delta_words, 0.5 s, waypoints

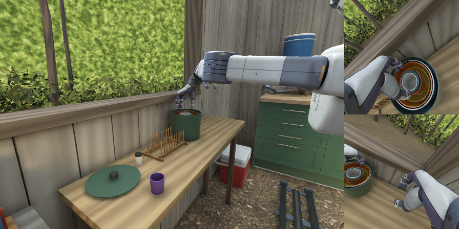R 259 76 1093, -15 97 -21, -82 -1 57, 38, tips 15 21 125, 24 73 126, 6 73 125, -10 41 66, -21 39 60. L 78 179 931, 0 100 0, 77 0 -63, 68, tips 15 -5 125, 24 -88 126, 6 -88 125, -10 -41 64, -22 -39 58. Base. Camera 362, 0 24 97, 100 0 0

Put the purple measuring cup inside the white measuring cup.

R right 0t500500500i500500500m500500501l500500500 L left 22 up 6 near 78 ccw 2 close 11t500491500i499504500m500505500r500500501l501500501
